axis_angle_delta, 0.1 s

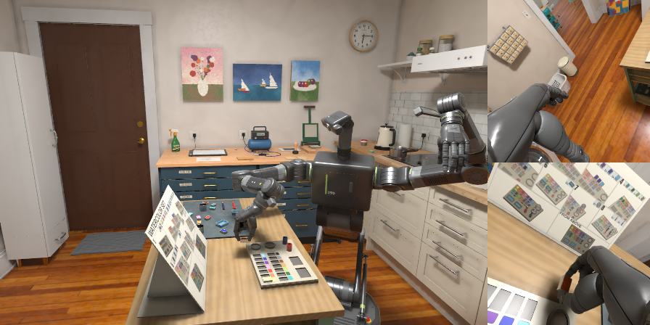R 593 -312 78, 11 0 -99, 45 -89 5, 14, tips 15 27 124, 15 67 125, 7 45 63, -10 43 56, -22 42 51. L 414 342 398, 0 0 -100, -100 0 0, 96, tips 15 12 123, 21 -106 124, 4 -106 125, -13 -107 122, -28 -104 102. Base. Camera 1556 90 632, -90 -38 -23, -39 92 0

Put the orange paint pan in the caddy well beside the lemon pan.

right position: 4.3 4.8 0.0; rotation: -0.06 -0.41 0.91 2.8; gripper: 0.0; thumb: 0.1 1.4 -0.4; index: 0.2 -1.4 -0.4; middle: 0.0 0.0 0.1; ring: 0.0 0.0 0.0; little: 0.0 0.0 0.0
left position: 0.0 0.0 0.0
base: 0.0 0.0 0.0
